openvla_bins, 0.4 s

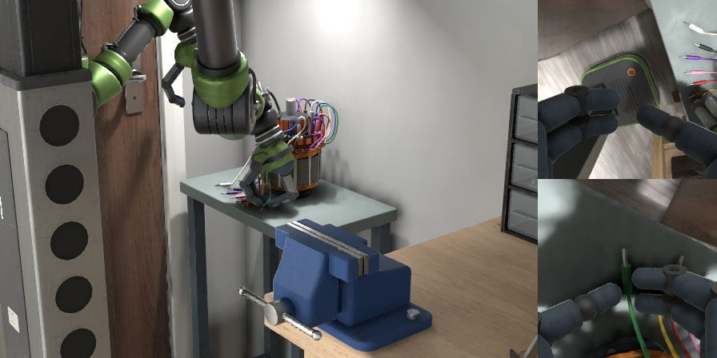R -6 59 1933, -13 91 39, -91 -27 32, 8, tips 0 -13 129, 12 12 131, -12 12 130. L -175 -155 1927, -18 94 28, 97 13 18, 13, tips 0 16 130, 12 -14 131, -12 -14 131. Base. Camera 672, -1 -95 -32

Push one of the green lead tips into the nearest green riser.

127 127 128 128 128 128 7 128 131 128 128 125 128 128 124 128 128 128 128 128 128 128 27 128 128 128 128 128 128 128 128 128 128 128 128
